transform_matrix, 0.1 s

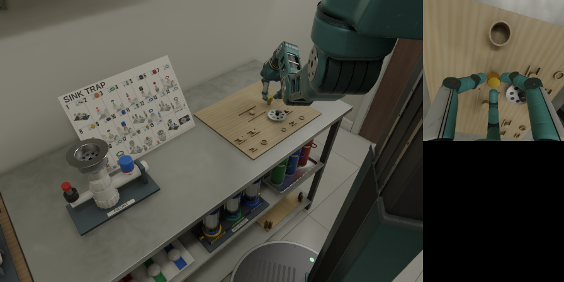R 234 -569 57, 0 0 -100, -62 78 0, 32, tips 0 -25 152, 21 12 152, -21 12 152. Base. Camera 171 529 783, 21 -70 -68, -96 -27 -2
matrix: -0.783 -0.622 0.003 0.234 -0.622 0.783 -0.001 -0.569 -0.002 -0.003 -1.000 0.057; gripper: 0.032; thumb: 0.000 -0.025 0.152; index: 0.021 0.012 0.152; middle: -0.021 0.012 0.152
base: 0.000 0.000 0.000

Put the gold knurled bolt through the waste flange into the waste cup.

matrix: -0.783 -0.622 0.004 0.234 -0.622 0.783 -0.001 -0.569 -0.002 -0.003 -1.000 0.054; index: 0.022 0.012 0.152
